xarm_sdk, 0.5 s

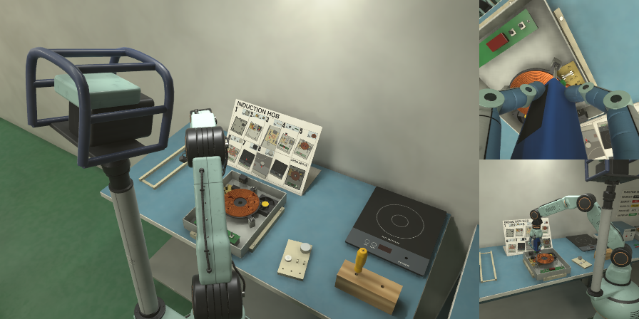R 438 370 191, 0 -2 -100, 87 49 -1, 34, tips 0 -27 145, 15 7 142, -26 20 145. Base. Camera -406 -379 1201, 62 45 -64, 55 -83 -4
arm.set_servo_cartesian([437.9, 369.6, 191.0, -179.7, 0.8, 119.3])
arm.set_gripper_position(206)
arm.move_thumb(0.0, -26.9, 145.0)
arm.move_index(14.8, 7.2, 142.2)
arm.move_middle(-25.7, 19.5, 145.2)
base.move(0.0, 0.0, 0.0)

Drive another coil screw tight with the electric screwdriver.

arm.set_servo_cartesian([438.1, 369.6, 183.4, -179.6, 0.6, 119.3])
arm.set_gripper_position(118)
arm.move_thumb(0.0, -10.4, 138.9)
arm.move_index(3.6, 1.0, 135.6)
arm.move_middle(-5.7, -0.5, 135.2)
base.move(0.0, 0.1, 0.0)
